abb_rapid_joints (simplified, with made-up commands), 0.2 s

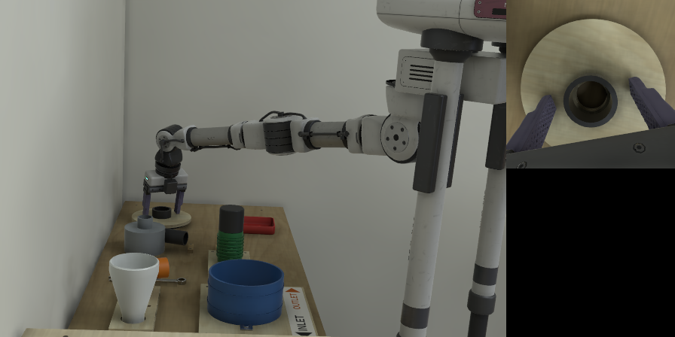R joints 10 81 -97 21 -95 67 -147, 1002 -21 34, 23 -9 -97, -34 -94 1, 84. Torso joints 652. Base. Camera -445 1317 613, 63 -75 -22, -76 -65 6
MoveAbsJ [10.4,81.4,-96.8,20.5,-94.8,67.5,-147.4], v10, fine, tool0;
g_MoveTo 84.0;
Set_torso [651.7];
Set_base [0.0,0.0,0.0];

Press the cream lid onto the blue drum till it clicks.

MoveAbsJ [9.8,81.1,-96.6,19.3,-94.6,67.3,-148.1], v30, fine, tool0;
g_MoveTo 44.0;
